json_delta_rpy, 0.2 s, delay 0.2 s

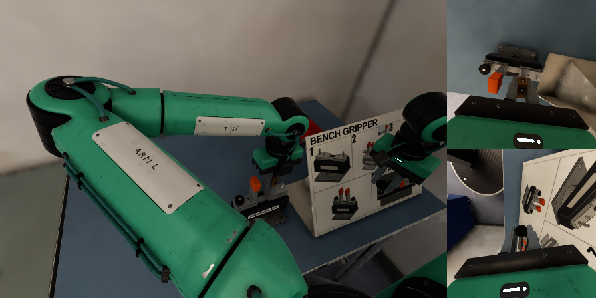R 444 2 186, 5 -5 -100, 71 70 0, 24. L 438 272 152, 1 2 -100, 50 -87 -1, 16. Base. Camera 40 334 648, 71 12 -70, 15 -99 -2

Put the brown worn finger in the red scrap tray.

{"right": {"grip": 0.00}, "left": {"position": {"x": 1.9, "y": 0.4, "z": 21.6}, "rotation": {"roll": -0.2, "pitch": 0.1, "yaw": 0.3}, "grip": 0.00}}
